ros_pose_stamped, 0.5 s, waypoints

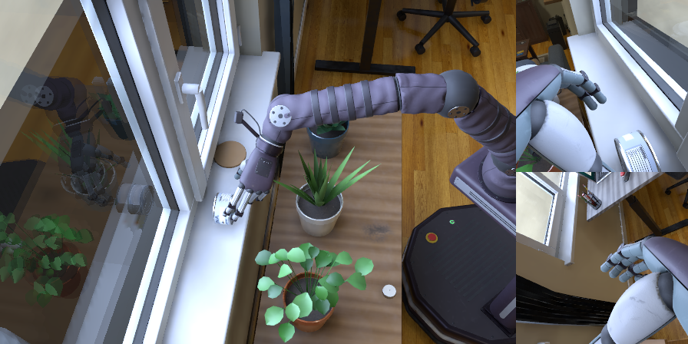R 491 -73 500, 62 73 -28, 60 -68 -43, 114, tips 15 -24 137, 21 109 141, 4 109 141, -13 110 136, -28 111 118. L 394 830 371, 29 35 -89, 71 -70 -5, 100, tips 15 15 140, 24 -100 140, 6 -99 140, -9 -32 70, -22 -32 63. Camera -222 1133 1437, 49 -30 -82, -59 -81 -5
right_pose: {position: {x: 0.4910, y: -0.0734, z: 0.4997}, orientation: {x: -0.783, y: -0.161, z: -0.474, w: 0.369}}
right_gripper: {position: 0.1142}
right_thumb: {thumb_x: 0.0151, thumb_y: -0.0244, thumb_z: 0.1374}
right_index: {index_x: 0.0211, index_y: 0.1092, index_z: 0.1406}
right_middle: {middle_x: 0.0039, middle_y: 0.1095, middle_z: 0.1405}
right_ring: {ring_x: -0.0126, ring_y: 0.1100, ring_z: 0.1359}
right_little: {little_x: -0.0281, little_y: 0.1111, little_z: 0.1182}
left_pose: {position: {x: 0.3943, y: 0.8296, z: 0.3708}, orientation: {x: -0.899, y: -0.369, z: -0.208, w: 0.112}}
left_gripper: {position: 0.1000}
left_thumb: {thumb_x: 0.0151, thumb_y: 0.0155, thumb_z: 0.1399}
left_index: {index_x: 0.0237, index_y: -0.0995, index_z: 0.1405}
left_middle: {middle_x: 0.0058, middle_y: -0.0995, middle_z: 0.1405}
left_ring: {ring_x: -0.0090, ring_y: -0.0322, ring_z: 0.0698}
left_little: {little_x: -0.0221, little_y: -0.0318, little_z: 0.0628}

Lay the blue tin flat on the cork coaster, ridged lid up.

right_pose: {position: {x: 0.4911, y: -0.0733, z: 0.4996}, orientation: {x: -0.783, y: -0.161, z: -0.475, w: 0.369}}
left_pose: {position: {x: 0.3970, y: 0.8241, z: 0.3607}, orientation: {x: -0.901, y: -0.380, z: -0.191, w: 0.082}}
left_thumb: {thumb_x: 0.0151, thumb_y: 0.0156, thumb_z: 0.1399}
left_index: {index_x: 0.0236, index_y: -0.0998, index_z: 0.1403}
left_middle: {middle_x: 0.0058, middle_y: -0.0996, middle_z: 0.1405}
left_ring: {ring_x: -0.0089, ring_y: -0.0316, ring_z: 0.0706}
left_little: {little_x: -0.0221, little_y: -0.0317, little_z: 0.0622}
